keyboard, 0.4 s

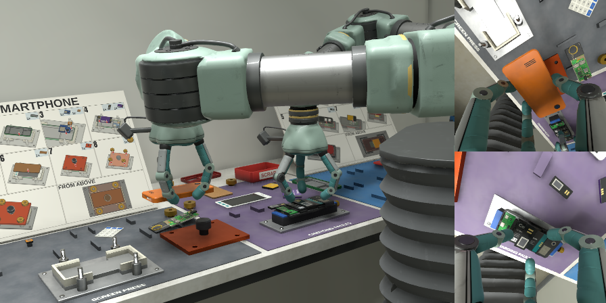R 146 325 1090, 1 100 0, 84 0 54, 62, tips 0 -39 141, 34 19 141, -34 19 140. L -98 268 953, 0 100 0, -53 0 85, 55, tips 0 47 148, 23 -20 146, -21 -20 147. Base. Camera 379, -1 20 98, 100 5 0

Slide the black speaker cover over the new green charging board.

R> a1 f11 s1 x22 thumb 0 10 -6 index -6 -3 -4 middle 6 -3 -4 L> x15
